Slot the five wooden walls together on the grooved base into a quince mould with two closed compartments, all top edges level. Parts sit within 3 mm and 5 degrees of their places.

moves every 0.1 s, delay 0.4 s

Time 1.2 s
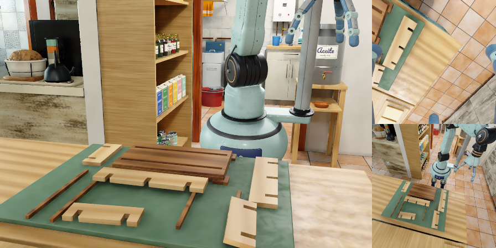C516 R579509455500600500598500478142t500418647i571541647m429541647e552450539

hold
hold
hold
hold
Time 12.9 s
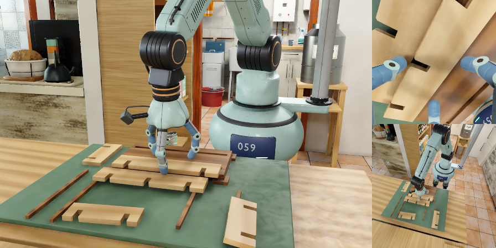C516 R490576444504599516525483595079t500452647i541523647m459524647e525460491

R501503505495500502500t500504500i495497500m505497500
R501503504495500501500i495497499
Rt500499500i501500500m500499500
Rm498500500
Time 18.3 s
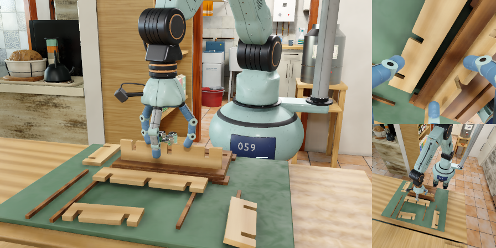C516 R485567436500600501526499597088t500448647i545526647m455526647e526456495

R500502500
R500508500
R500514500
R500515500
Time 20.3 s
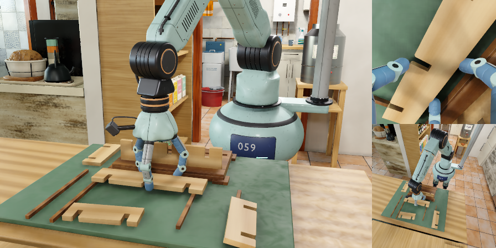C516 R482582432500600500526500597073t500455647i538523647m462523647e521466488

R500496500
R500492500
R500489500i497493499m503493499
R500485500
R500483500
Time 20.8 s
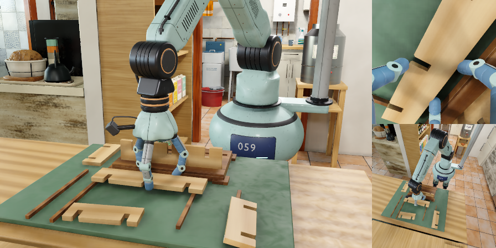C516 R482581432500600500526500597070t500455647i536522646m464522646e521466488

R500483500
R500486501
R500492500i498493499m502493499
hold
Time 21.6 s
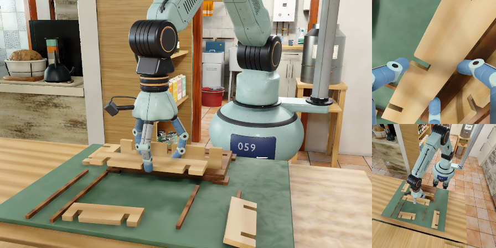C516 R482571432500600500526500597070t500454647i536522646m464522646e523461491

R503462516500485500500
R504470521500471500500
R505480520500461500500
R504486519500454500500
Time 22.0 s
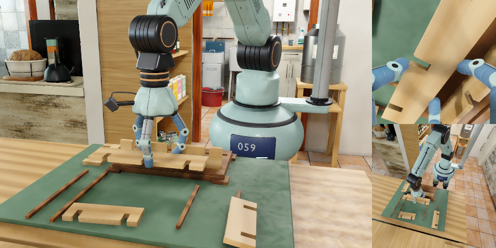C516 R483564433500600500524500597070t500454647i536522646m464522646e525457494

R504492518501452500500
R503495517501452500500
R503497515500452500500
R503499515500451500500
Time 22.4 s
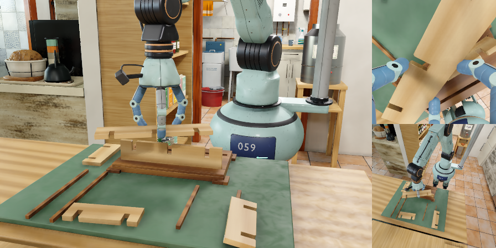C516 R484555441500600500479500598070t500454647i536521646m464522646e529450501

R503500516500452500500
R504502516500452500500
R503503515500452500500
R503505515501451500500
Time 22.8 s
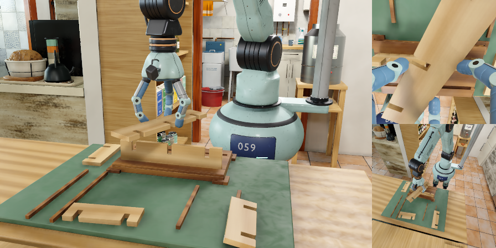C516 R486553448499600500419500559070t500454647i536521646m464522646e531446507

R503506515500452500500
R503508515500451500500
R503511516500452500500
R503515515500453500500
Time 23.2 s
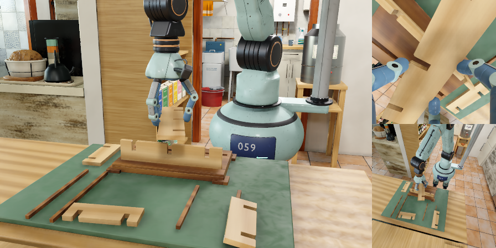C516 R487554455499600499400499490070t500454647i536521646m464522646e533443511

R503522515500454500500
R503529515500459500500
R502532511500476501500
R501529506500492501500
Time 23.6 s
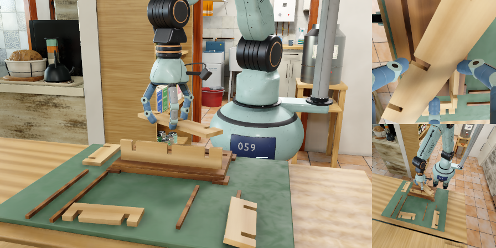C516 R489560463500600499439499420070t500454647i536521646m464522646e534442514

R501519503
hold
hold
hold
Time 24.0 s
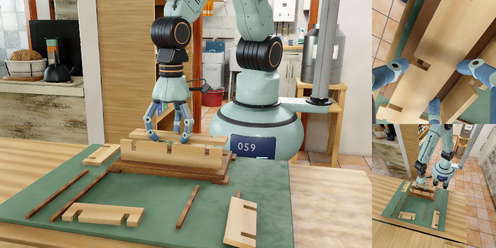C516 R490571467500600499474499403070t500454647i536521646m464522646e531444511

R502501509
R504504517501500499500
R504506519
R504507515
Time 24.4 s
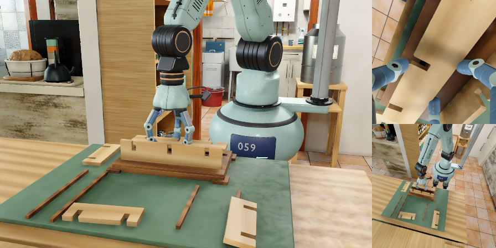C516 R490574468499600499475499403070t500454647i536521646m464522646e529446509

R503507509
R501506503t500508499i499496500m501495500
R500504501t500503500i500498500m500498500
Rt500499500i501500500m499501500
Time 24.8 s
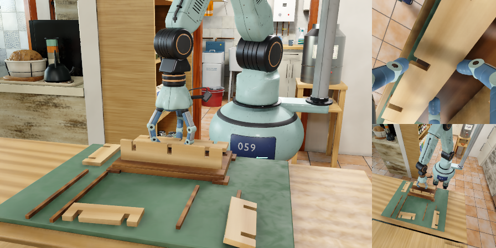C516 R491576474500600499475499403070t500454647i536521646m464522646e529445511

Rt500497500i503501500m497502500
Rt500495500i505502500m495502500
Ri507504500m492503500
Rt500499499i505503500
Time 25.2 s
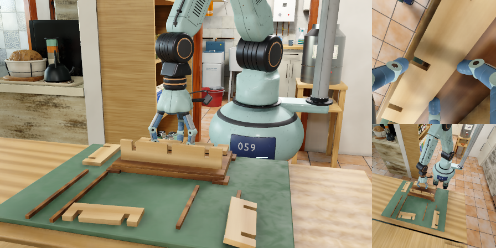C516 R492579476500600499475499403071t500453647i536522646m464522646e528445511

Ri503501500m495502500
Rm499500500
R500499500
R500497501498500501500
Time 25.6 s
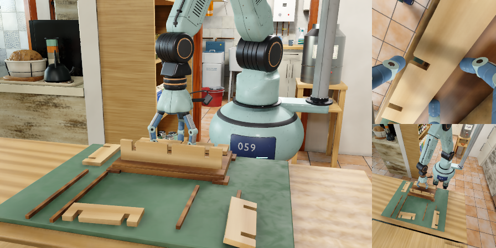C516 R492579476500600499475500403084t500449647i542525646m457525646e528445511

R501495502491500502500
R500493503486500504500t500501500i499500500
R497494507488501504500t500504500i495497500m505497500
R495498509t500505500i496498500
R495501505501500499500t500502500i498499500m502499500
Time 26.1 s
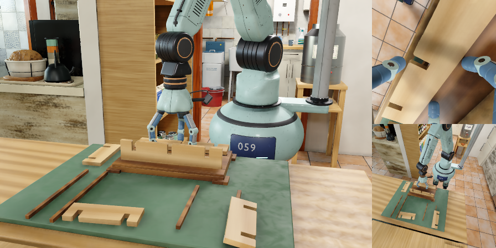C516 R492578476500600498475498403085t500450646i543525646m456525646e529445512

R497503501506500498500t500505500i494496500m506497500
R498503497507500498500t500501500i498499500m502499500
R498503495507500499500t500505500i494496500m506496500
R499503495506500499500t500501500i498499500m502499500
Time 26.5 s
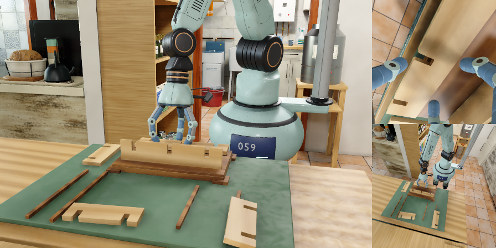C516 R491576478495598483474482405077t500453646i540523646m459523646e531441518

R499503496505500499500t500505499i494496499m507496499
Rt500499500i502501500m499501500
Rt500499501
Rt500498501i504502501
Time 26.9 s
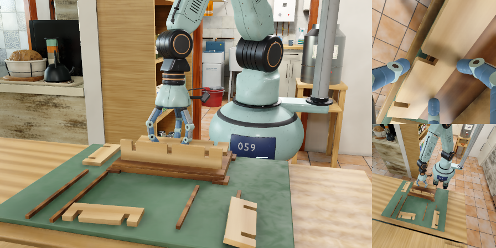C516 R490577478498600492474492404071t500456646i537521646m462521646e529443515

Rm497501501
hold
R500500499t500501500i501499500m499500501
R500500498t500504499i495496499m505496499
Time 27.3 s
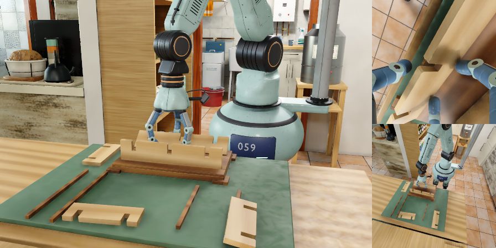C516 R489578477499600496474496403068t500457646i536521646m464521646e528444513

R500501498501500499500t500507499i491494498m509494498
R500501498t500509498i488493497m512493497
R500501498502500499500i492496499m508495499
R500500498t500507499i492495499m509494499
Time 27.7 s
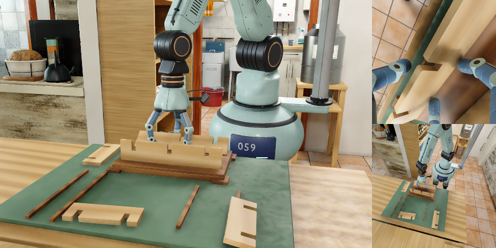C516 R489578477498600496474496403071t500457647i538522647m462523647e528444513

R499500498502500500500t500507500i493496499m508495499
R499500498503500500500t500507499i493495498m508495498
R500501498503500499500t500507499i493496498m507495498
R500501498504500498500t500506499i494496499m506495499
